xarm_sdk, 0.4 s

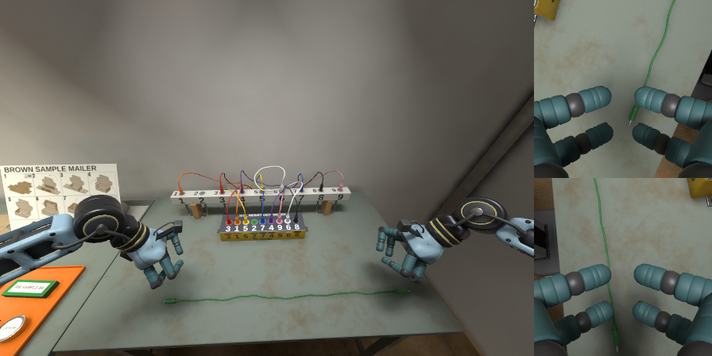R 385 -316 943, 8 55 -83, 99 -13 1, 16, tips 19 -16 109, 19 16 109, -19 16 109, -19 -16 109. L 394 224 939, 12 -30 -95, -94 -34 -1, 16, tips 19 16 109, 19 -16 109, -19 -16 109, -19 16 109. Base. Camera 140 -3 1394, 81 -3 -59, -3 -100 0
right.set_servo_cartesian([384.5, -316.1, 942.9, 179.4, -33.8, 82.9])
right.set_gripper_position(122)
right.move_thumb(18.6, -16.2, 109.0)
right.move_index(18.6, 16.0, 109.3)
right.move_middle(-18.6, 15.9, 109.0)
right.move_ring(-18.6, -16.4, 109.0)
left.set_servo_cartesian([394.1, 223.7, 938.6, -179.6, -18.9, -70.3])
left.set_gripper_position(124)
left.move_thumb(18.6, 16.0, 108.9)
left.move_index(18.6, -16.5, 108.8)
left.move_middle(-18.6, -16.1, 109.2)
left.move_ring(-18.6, 16.0, 109.1)
base.move(0.0, 0.0, 0.0)

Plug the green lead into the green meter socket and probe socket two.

right.set_servo_cartesian([361.8, -382.1, 860.8, 179.8, -13.2, 88.0])
right.set_gripper_position(123)
right.move_thumb(18.6, -16.5, 109.0)
right.move_index(18.6, 16.0, 109.2)
right.move_middle(-18.6, 15.8, 109.1)
right.move_ring(-18.6, -15.8, 108.7)
left.set_servo_cartesian([360.7, 231.1, 859.1, -180.1, -8.8, -83.6])
left.set_gripper_position(126)
left.move_thumb(18.6, 15.9, 108.9)
left.move_index(18.6, -16.8, 108.6)
left.move_middle(-18.6, -16.4, 109.3)
left.move_ring(-18.6, 15.7, 108.9)
base.move(0.2, 0.0, 0.0)
